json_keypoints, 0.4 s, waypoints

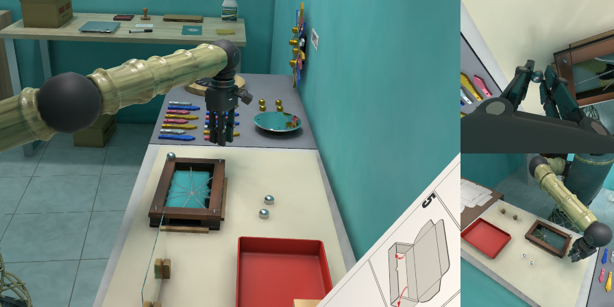R 835 176 106, 0 0 -100, -58 -81 0, 22. Base. Camera 866 -1093 694, 0 89 -45, 100 2 3
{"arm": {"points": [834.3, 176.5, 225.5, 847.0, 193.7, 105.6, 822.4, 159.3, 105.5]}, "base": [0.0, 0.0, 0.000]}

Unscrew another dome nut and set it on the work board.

{"arm": {"points": [833.6, 220.9, 200.1, 851.5, 222.1, 80.2, 817.3, 218.7, 80.0]}}
